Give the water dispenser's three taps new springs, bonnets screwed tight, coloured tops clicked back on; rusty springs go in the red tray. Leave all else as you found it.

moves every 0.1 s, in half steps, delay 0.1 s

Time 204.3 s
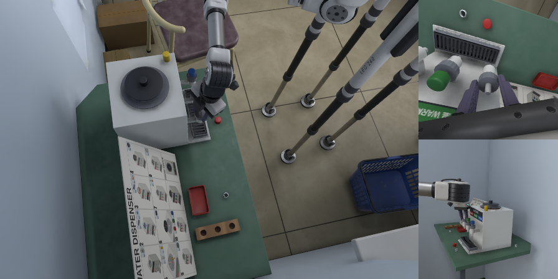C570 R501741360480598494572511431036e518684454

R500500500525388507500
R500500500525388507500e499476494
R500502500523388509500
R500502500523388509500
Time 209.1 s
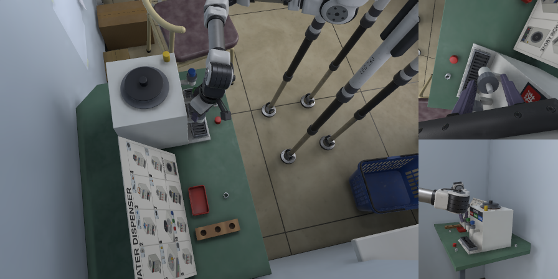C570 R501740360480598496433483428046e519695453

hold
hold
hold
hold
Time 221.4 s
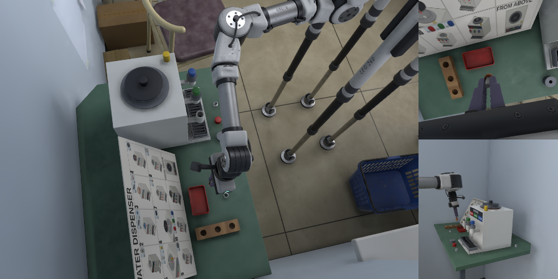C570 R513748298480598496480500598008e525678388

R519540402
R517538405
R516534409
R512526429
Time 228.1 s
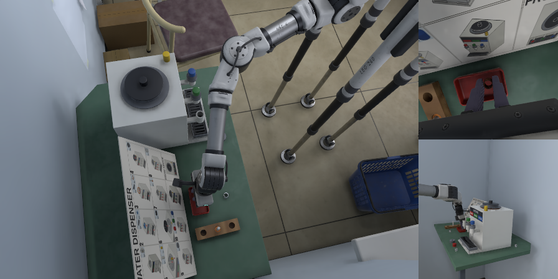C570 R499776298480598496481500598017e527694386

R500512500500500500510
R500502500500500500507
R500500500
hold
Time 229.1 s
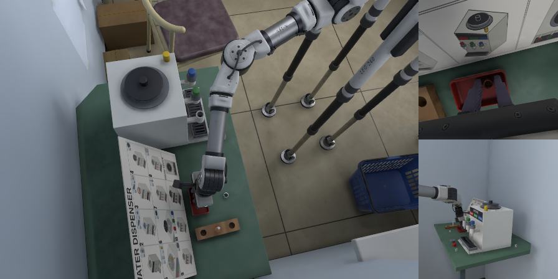C570 R498779298479598496481500598024e527694386

R503460506
R509456525e477478540
R519466548500500500507
R530482576500500500500
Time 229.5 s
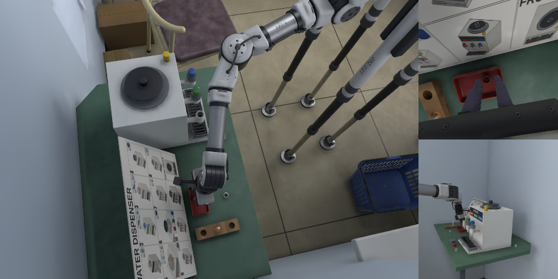C570 R500772302479598496481500598024e523690393

R538494593
R542500604
R542502606
R540502607
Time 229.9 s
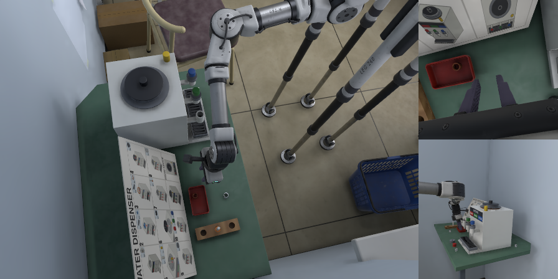C570 R507770319479598496481500598031e517686409

R538500607
R534500609
R528502610
R519502611500498500500
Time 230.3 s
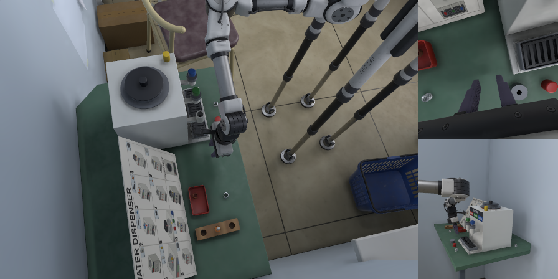C570 R515770344479598496481500598031e515681434

R511502612e512488608
R505502613
R501502613502500498500
R499502611
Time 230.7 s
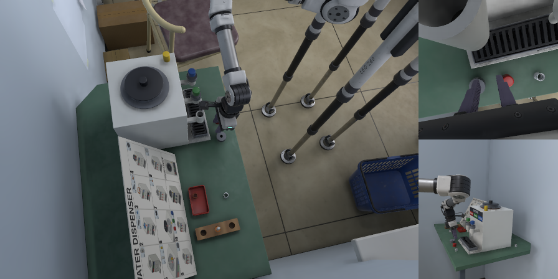C570 R518770368479598495480501598031e519678457

R500502603
R501502581
R500502554
R499502526
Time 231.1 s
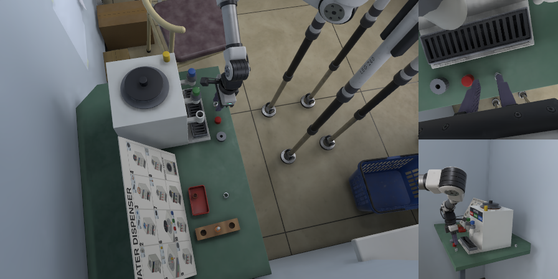C570 R518771386479598496480500598031e525674471

R501500508
hold
R500500500
R498504500
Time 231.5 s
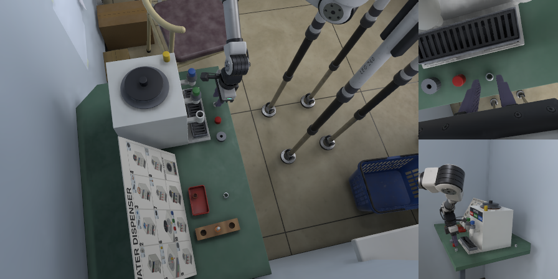C570 R518771390479598496480500598031e526673474

R498518502
R498532502
R498538502
R498536500e498532500
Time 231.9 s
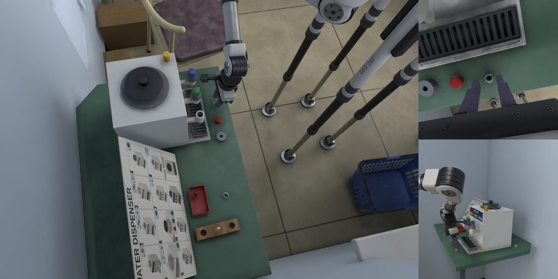C570 R517775390480598496480500598031e526676473

R500524500e500524502
R500512500
hold
hold
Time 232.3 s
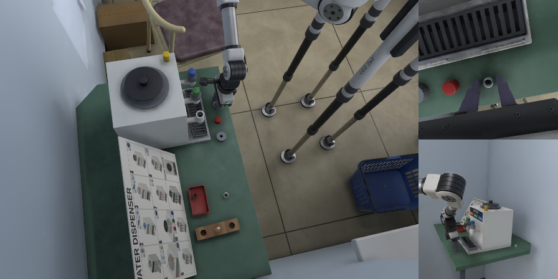C570 R517780390480598496480500598031e526680473

hold
R500500500500500500478
hold
hold
hold
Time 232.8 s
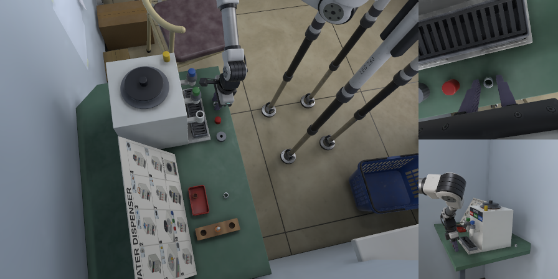C570 R517780390480598496480500598020e525680473

hold
hold
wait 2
R499484490500498500500
R499468476
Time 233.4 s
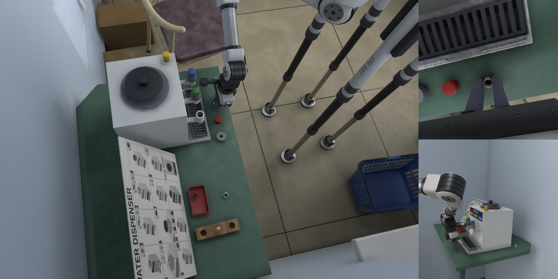C570 R517779389480598496479500598016e525679472

R500464448500496500500
R501466422500496500500
R501468403500494500500
R502468398500494500500
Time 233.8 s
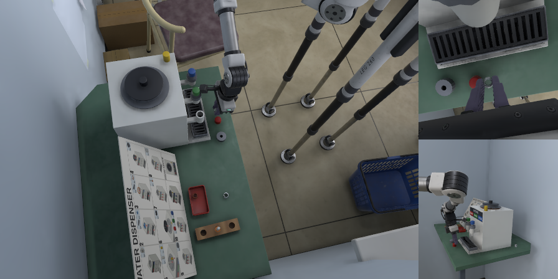C570 R517771374480598495476500597016e520677460

R502474394500494500500
R502480392500492500500
R500486391498492500500e484516408
R500488391498492500500
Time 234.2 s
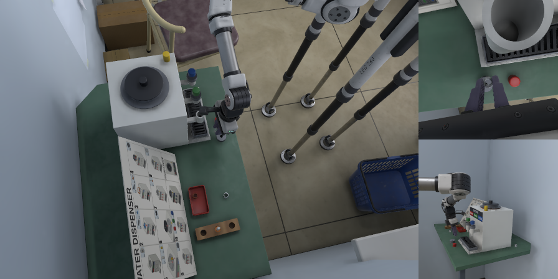C570 R518767352480598494471500596016e515678439

R501490389498492502500
R503492390500494502500
R502490392500494500500
R500490391500492500500
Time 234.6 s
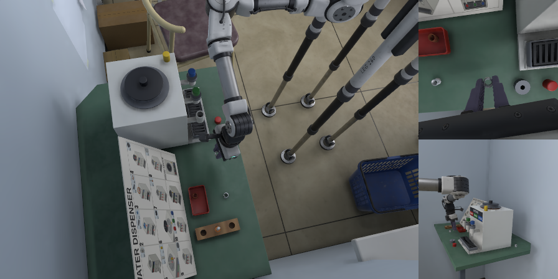C570 R518765331480598494467500594016e515680423

R501488389498492500500
R503490390498494500500
R500490391500494502500e531516405
R500490391500494502500
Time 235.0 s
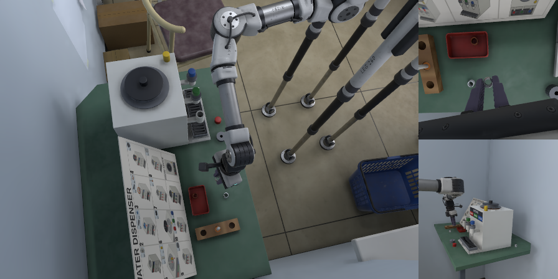C570 R518763308481598492462500593016e519682402

R500490391498492500500
R500488391498492500500
R502492396500494500500
R501492401500494502500
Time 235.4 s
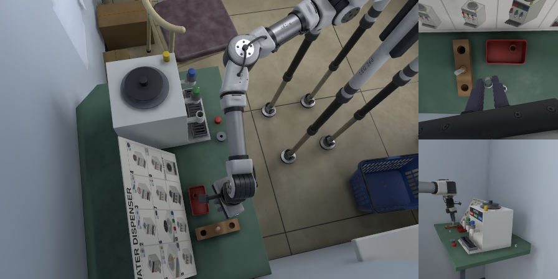C570 R519760282482598492457500590016e532686376

R501494424498494502500
R498496447
R497498473
hold
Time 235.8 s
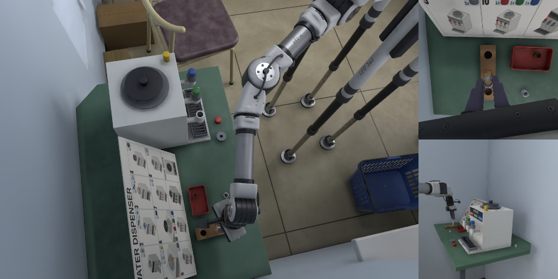C570 R519759270482598491455500589016e542688365

hold
hold
R500514500
R500528502
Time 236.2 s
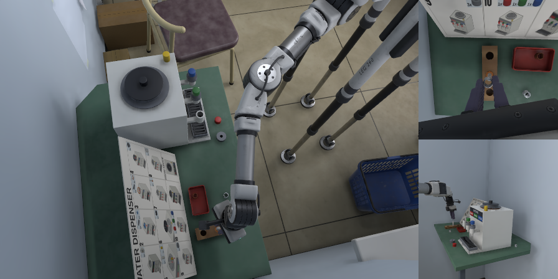C570 R519760270481598490455500589016e543688364

R502538502
R500540502
R500540500
R500540500
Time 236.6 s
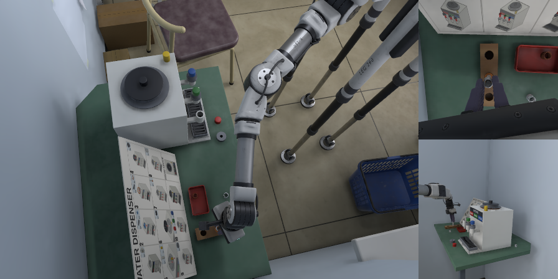C570 R519768270481598490455500589016e544693363

R500538500
R500532500
R502522500
R500510500500500500510
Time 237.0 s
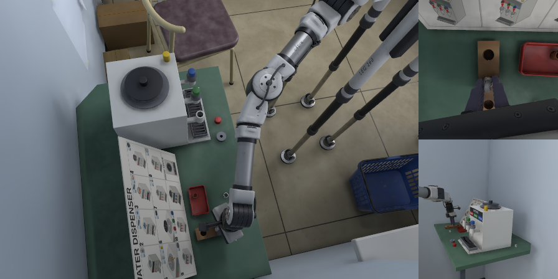C570 R519775270481598490455500589016e546696362

R498504500500500500509
hold
hold
hold
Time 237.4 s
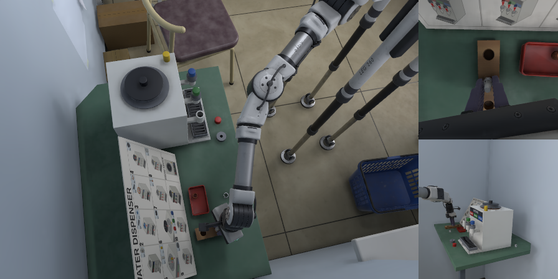C570 R519775270481598490455500589025e547696362

hold
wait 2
R500494500
R500486500
R500478500
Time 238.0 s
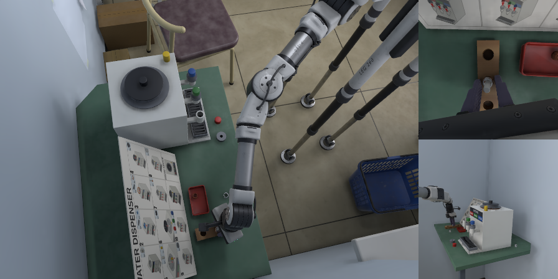C570 R519774270481598490455500589025e546696362

R500478500
R500486500
R500494498
hold
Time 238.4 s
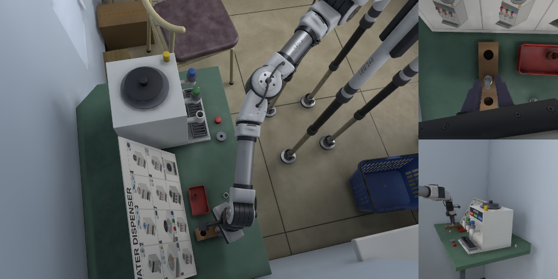C570 R519771270481598490455500589025e545694363

R500498500
hold
R500500500500500500481
hold
hold
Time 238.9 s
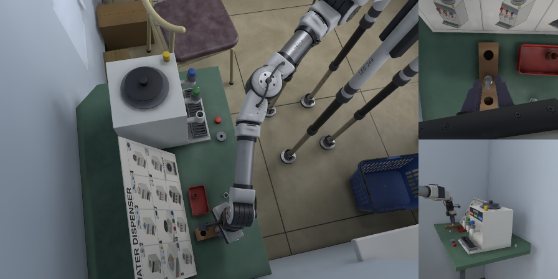C570 R519771270481598490455500589025e545694363

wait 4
R500500500500500500497
hold
R500500500500500500497
R500500500500500500497
R500500500500500500497
R500500500500500500497
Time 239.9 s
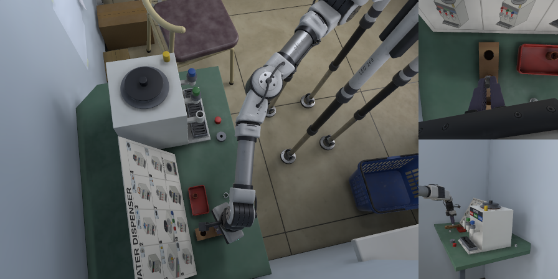C570 R519771270481598490455500589009e545694363

R500490500500500500497
R500472502500500500497
R496458514500500500497
R492454535500502500497
R487454559500506500497
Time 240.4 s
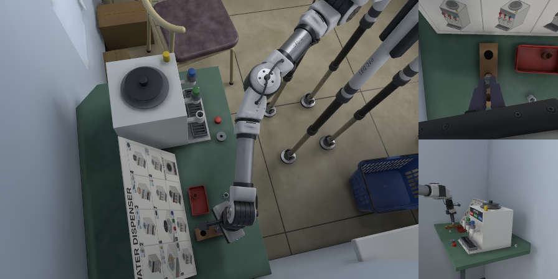C570 R519766271481598490455500589009e543691365

R483452579500508500497
R481450592502508498497
R483450597502508498497
R483452597500508498497
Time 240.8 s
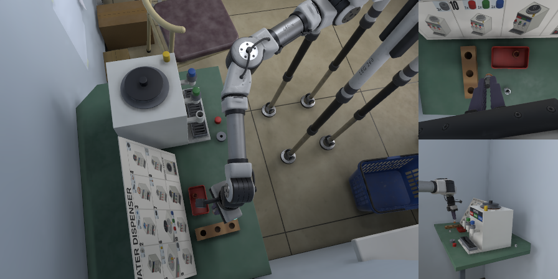C570 R515754289481598492460500592009e526680386

R481452596500508500497
R481450596502508500497
R481450596502508498497
R481452596500508498497
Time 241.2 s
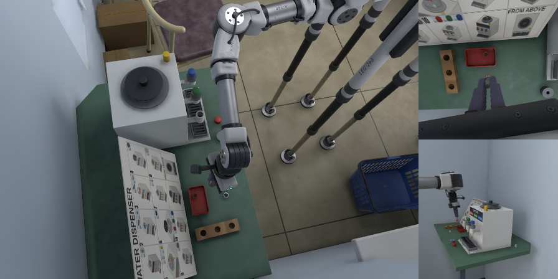C570 R512745306480598492464500593009e520674401

R481452596500508498497
R483452597502510500497
R483450597502510500497
R481450596500508498497e501476595
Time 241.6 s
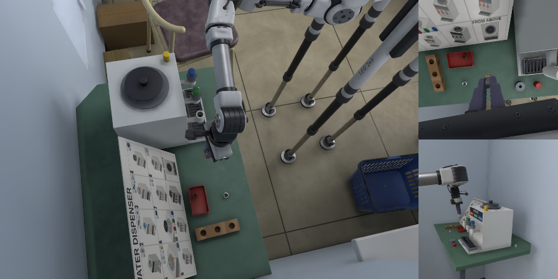C570 R508735327480598493470500595009e516666421

R481450596500508498497
R481454594502508498497
R484456589502508500497
R485460577500506500497
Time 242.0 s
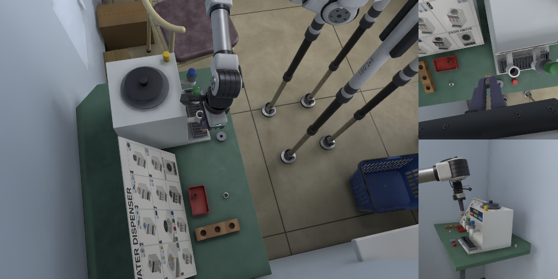C570 R503724349480598495476500597009e519658445

R489470557500504500497
R492482535500504498497
R496494514502502498497
R500500504502500500497
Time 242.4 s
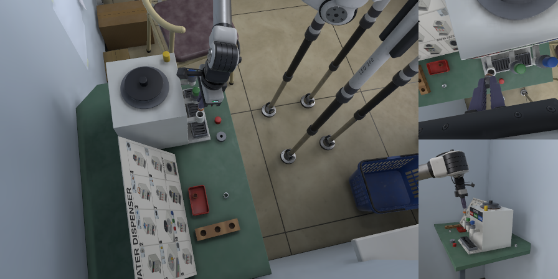C570 R502718360480598495479500598009e521656453

R500500500500500500497
R500500500500500500497
R500512500500500500497
R502532498500500500497
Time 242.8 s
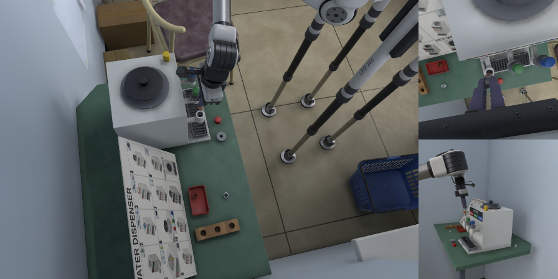C570 R501718360480598496479500598009e521656453

R502548498500500500497
R502554500500500500497
R502552500500500500497
R500546500500500500497
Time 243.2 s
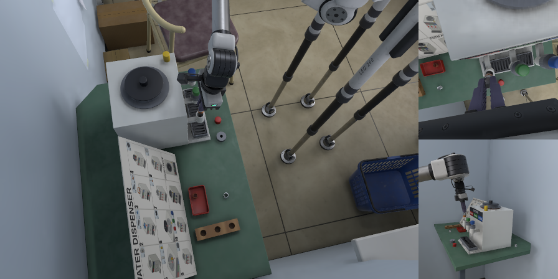C570 R502728360480598496479500598009e520661453

R500540500500500500497
R502540500
R502532500
R502518500
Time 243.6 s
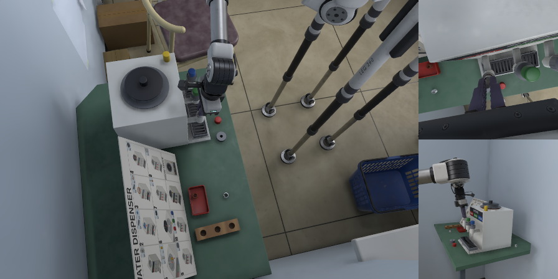C570 R502737360480598496479500598009e519665452

R502506498500500500515
hold
hold
hold
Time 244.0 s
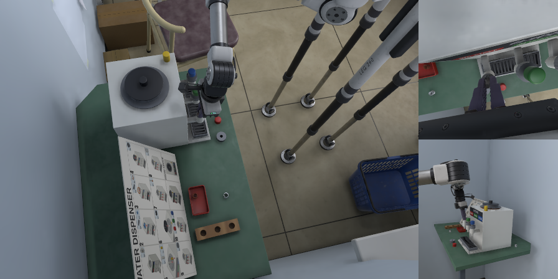C570 R502738360479598496480499598009e519665452

R500500500
hold
hold
hold
R500482500
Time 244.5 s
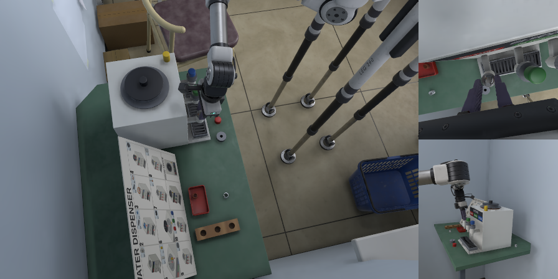C570 R502738360480598496479500598024e519665452

R500460500
R502442500
R508440499500500500524
R527460493
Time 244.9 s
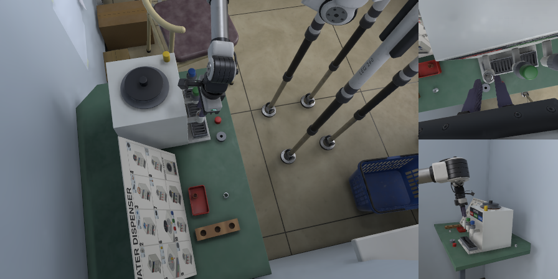C570 R502731360479598496479500598024e520662453

R543490491
R545530491
R537562492
R531588491
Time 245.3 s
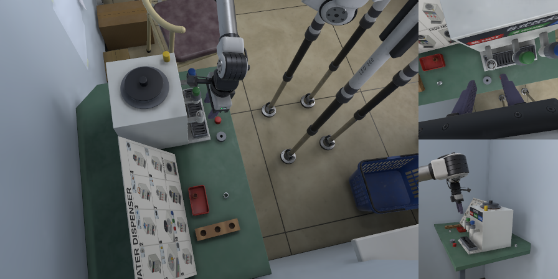C570 R509729358479598496479500598048e520659451

R531600493
R533604494e486558480
R531602493e488560481
R529600493e490562479
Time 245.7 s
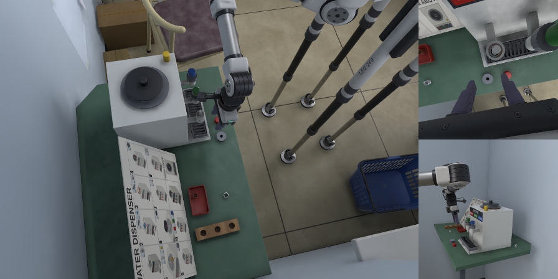C570 R516749357480598496479500598048e517669447

R527592493e492556479
R523570495e494542481
R517548496e495524487
R508524499e499512492
